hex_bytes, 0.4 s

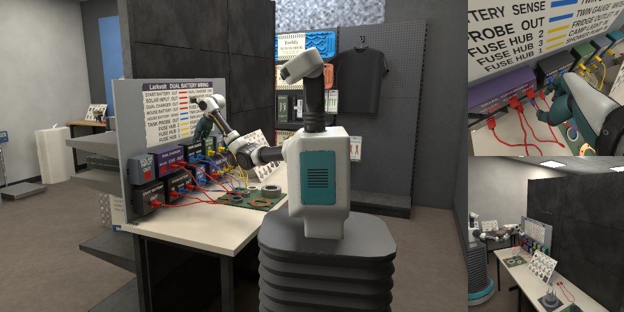R -198 283 1640, -39 88 -28, -22 21 95, 23, tips 15 20 124, 15 74 126, 6 43 74, -10 40 66, -21 39 59. Base. Camera 1453, 0 21 98, 100 2 0

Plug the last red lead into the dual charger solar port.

7FA7FA6DE88E8376BFC0F800800800800800800800800800800800800800800800800800800
